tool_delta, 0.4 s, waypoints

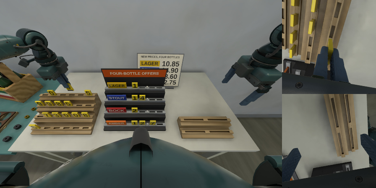R 372 287 278, 1 100 1, 0 1 -100, 110. L -370 339 370, 0 100 1, 0 -1 100, 7. Base. Head 0 48. Camera 532, 0 74 67, 100 0 0

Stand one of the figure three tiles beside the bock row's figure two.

R500500500 L338466491500500500493
